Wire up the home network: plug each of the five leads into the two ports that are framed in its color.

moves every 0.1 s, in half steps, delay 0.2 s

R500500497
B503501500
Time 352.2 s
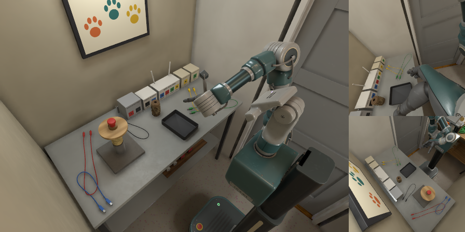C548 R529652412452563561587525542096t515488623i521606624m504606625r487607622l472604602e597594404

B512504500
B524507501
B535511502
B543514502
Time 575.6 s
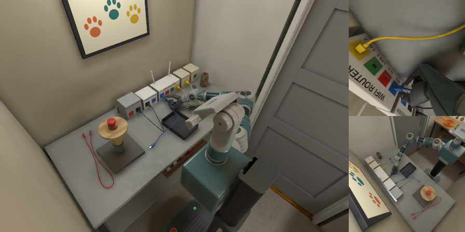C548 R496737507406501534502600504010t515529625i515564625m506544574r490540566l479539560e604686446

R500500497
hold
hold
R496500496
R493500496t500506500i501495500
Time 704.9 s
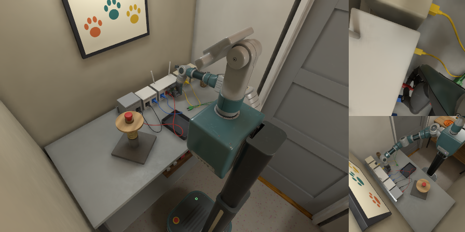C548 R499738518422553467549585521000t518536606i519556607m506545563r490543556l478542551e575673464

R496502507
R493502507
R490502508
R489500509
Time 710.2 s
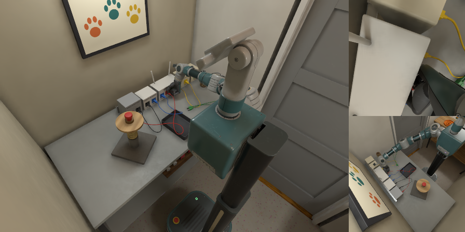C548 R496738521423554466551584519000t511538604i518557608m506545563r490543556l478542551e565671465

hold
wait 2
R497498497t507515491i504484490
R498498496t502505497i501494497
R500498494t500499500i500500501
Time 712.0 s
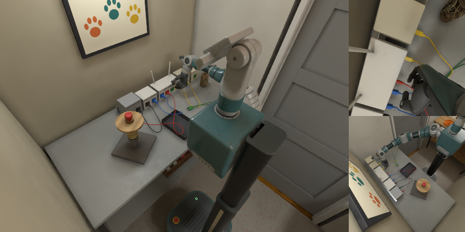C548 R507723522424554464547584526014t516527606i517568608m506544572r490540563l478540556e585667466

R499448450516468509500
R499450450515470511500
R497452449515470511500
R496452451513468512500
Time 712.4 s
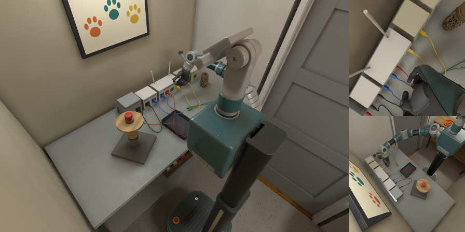C548 R508708511431555453533582547013t517527606i517567608m506544574r490540566l479539559e595662465

R496454451513468512500
R496456451512470514500
R495460455511472512500
R497474470506482508500
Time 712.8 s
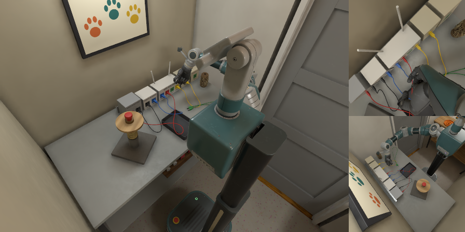C548 R508700502437555445517579559013t517527606i517567608m506544574r490540566l479539559e602660464

hold
hold
R500500497500500500500
R500498497
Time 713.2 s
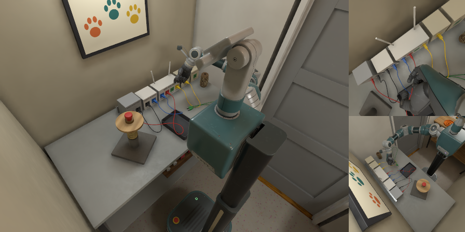C548 R507693494443554438501576565013t517527606i517567608m506544574r490540566l479539559e605659463

R500498497t501497504i500504506m499500505
Rt501487513i500516515m499504522
Rt501473517i502529516m498527543
Rt499467512i506529510m500552544
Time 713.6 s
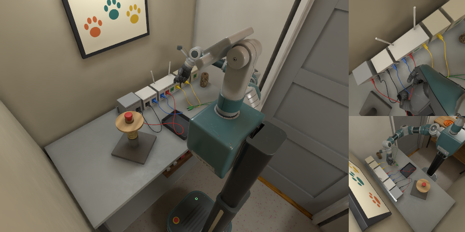C548 R507693495443554438501576565016t517525609i517570612m506543577r490540566l479539559e604659463

Rt500474504i506521502m500556528
Rt498487500m502536508
Rt498494499i502504499m501517500
hold
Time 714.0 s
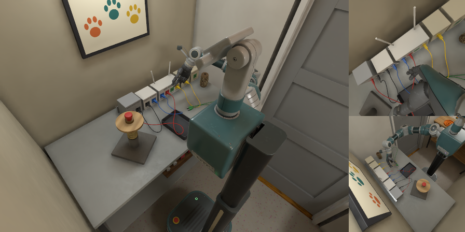C548 R507693495443554438501576565094t517491624i522603625m505596626r490540566l479539559e604659463

hold
R486494482507486501500t500503501i500494501m500496500
R473490467514472502500t500509501i500488501m500490500
R465488461517466502500t500511501i500485501m500488500
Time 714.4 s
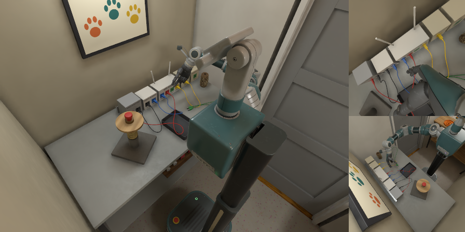C548 R507693495443554438501576566096t515488623i524605624m506606625r490540566l479539559e604659463

R465488458516466503500t500511500i500495500m500488500
R467488456517466505500t500505500i500496500m500495500
R467486456517466505500t500505500i500498500m500496500
R465484455516466506500t500511501i500494500m500495500
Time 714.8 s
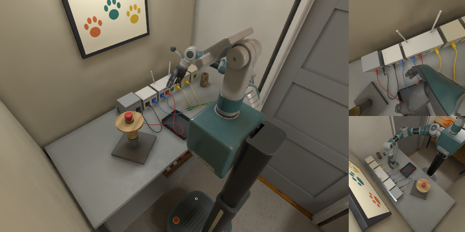C548 R501691488456560433484569571079t515499624i524591626m506593625r490540566l479539559e599660465

R464484454516466506500t500503500i500499500m501499500
R461482451516466506500
R461480448516466506500
R459478444516466509500
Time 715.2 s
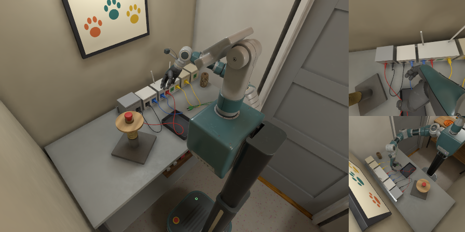C548 R493688478473567431461558572067t515507625i524588625m506588625r490540566l479539559e593662466

R459476444518468510500e466496507
R457474440518468510500
R456470436516468509500
R451466429515468511500
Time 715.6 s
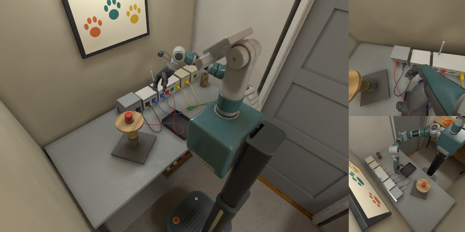C548 R485684467485574435440546566070t515504624i524589625m507590625r490540566l479539559e586662468

R448464426516468512500
R451464423518468513500
R452464424519470512500
R454464426518470510500
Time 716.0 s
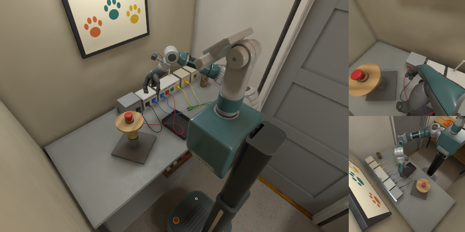C548 R474677453494581441422533553070t515504624i524589625m507590625r490540566l479539559e574662469

R455468430516468512500
R461474433515466511500
R464474435516468509500
R467476441516468509500
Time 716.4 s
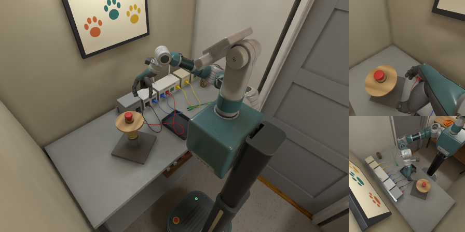C548 R465671438500587451409521537070t515504624i524589625m507590625r490540566l479539559e561660468

R470482443516468509500
R475484447516468509500
R478488450516468509500
R481492453516466509500
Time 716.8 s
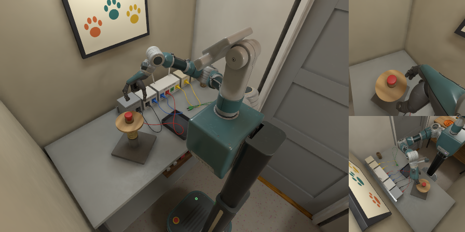C548 R458667427505593463402512516070t515504624i524589625m507590625r490540566l479539559e549658466

R482498454516466509500
R481508456516468512500
R482520457515470511500
R488534468510478509500
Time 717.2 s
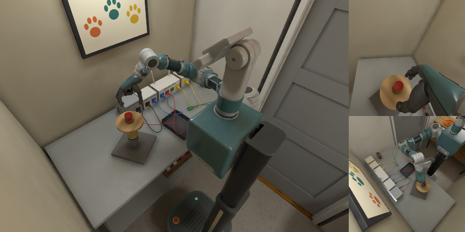C548 R453666418507597476400505491070t515504624i524589625m507590625r490540566l479539559e541656464

R492542479506486505500
R498530490503494503500
R500510494
hold
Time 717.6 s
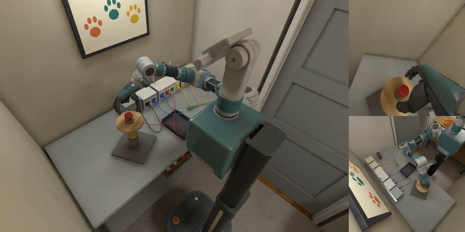C548 R451673413505598483403501477070t515504624i524589625m507590625r490540566l479539559e538659462

hold
R493514505e504502501
R488530511e506508500
R490534508
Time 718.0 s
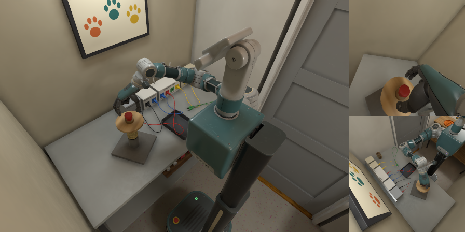C548 R451673413504599483403500477070t515504624i524589625m507590625r490540566l479539559e538660461

R497530500
R500528497
R500526497
R500516497
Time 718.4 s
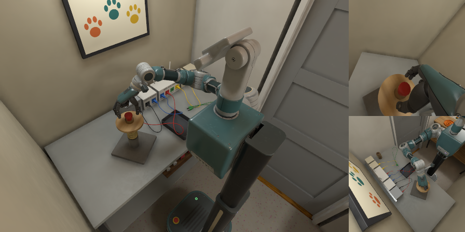C548 R449680415504598483403500477070t515504624i524589625m507590625r490540566l479539559e539662461

hold
hold
Rt500503500i500498500m500497500
Rt500505500i500495500m500495500
Rt500505500
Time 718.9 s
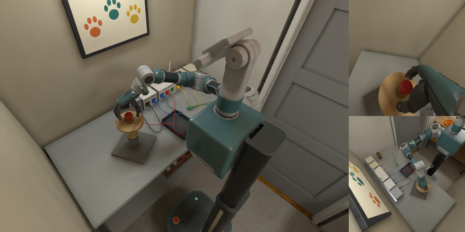C548 R449684415504599483403500477070t515504624i524589625m507590625r490540566l479539559e540664461

Rt500505500i500495500m500495500
Rt500505500i500495500m500495500
Rt500505500i500495500m500495500
Rt500504500i500495500m500495500
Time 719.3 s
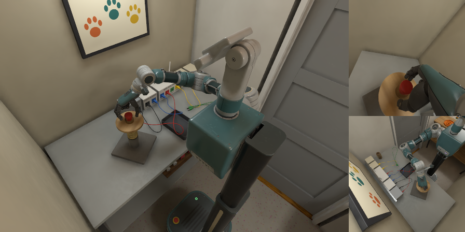C548 R449684415504598483403500477059t515510624i523584625m507584625r490540566l479539559e540664461

Rt500504500i500495500m500495500
Rt500504500i500495500m500495500
Rt500504500i500495500m500495500
Rt500504500i500495500m500495500
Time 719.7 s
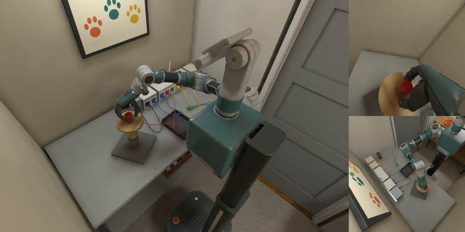C548 R449684415504598483403500477047t515515624i523577625m507577625r490540566l479539559e540664461

Rt500504500i500495500m500495500
Rt500504500i500495500m500495500
Rt500504500i500494500m500495500
Rt500504500i500500499m500495500
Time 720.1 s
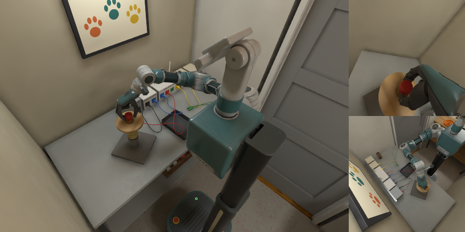C548 R449684415504598483403500477036t515520624i524572626m507571625r490540566l479539559e540664461

Rt500504500i500501500m500495500
Rt500506499i500494499m500497499
Rt501521494i499485497m499491496r500500498l500501498
Rt503534487i498478493m499484492r500500497l501500497
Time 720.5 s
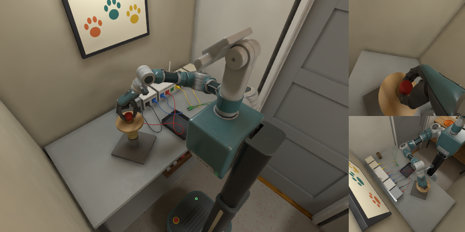C548 R449684415504598483403500477031t515523625i524572626m507567626r490540566l479539559e540664461

Rt503534487m499484493l501500497
Rt504534486i497479493m499484493r500500497l501501498
Rt504534486m499484493r500500497l501500498
Rt504535485l500500498
Rt504536485i496479493m500483493r500500497l500500498
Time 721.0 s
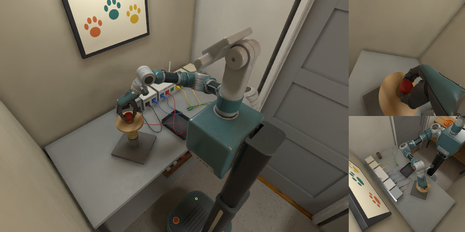C548 R449684414504598483403500477025t515526624i525567625m506565624r490540562l479539556e540665461

Ri496478493l500500498
Rt504537484r500501497l500501498
Rt504538483i496477492m499482492l500501498
R500494497
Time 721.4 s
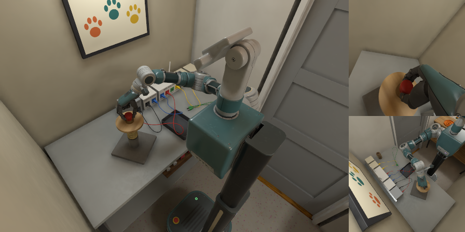C548 R449684414504599483403500477025t515526624i525568625m507565624r490540559l479540554e540665461

R500492497r499501499l500501499
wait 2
R500466497t505538483r500502499
R500442497500502500500
R493424499499510501500
